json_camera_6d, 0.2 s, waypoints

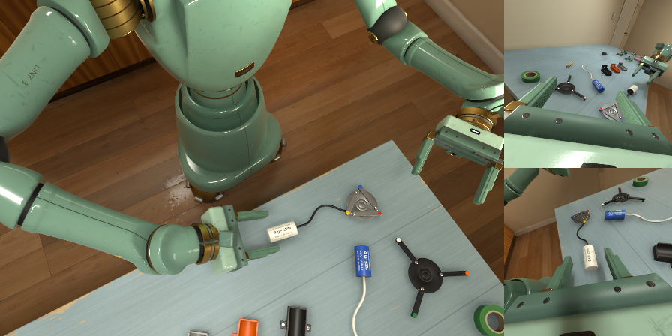R 29 126 655, 83 -2 56, 27 89 -37, 60. L 375 28 640, -48 86 -19, -87 -45 18, 110. Camera 725, 1 -39 -92
{"right": {"position": [0.029, 0.126, 0.655], "rotation": [0.488, -0.458, -0.743, 0.274, 0.889, -0.367], "gripper": 0.060}, "left": {"position": [0.375, 0.028, 0.640], "rotation": [-0.075, -0.251, -0.965, -0.873, -0.451, 0.185], "gripper": 0.110}}

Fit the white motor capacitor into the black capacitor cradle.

{"right": {"position": [0.026, 0.130, 0.664], "rotation": [0.497, -0.464, -0.733, 0.299, 0.885, -0.357], "gripper": 0.060}, "left": {"position": [0.375, 0.029, 0.640], "rotation": [-0.075, -0.250, -0.965, -0.873, -0.451, 0.185], "gripper": 0.110}}
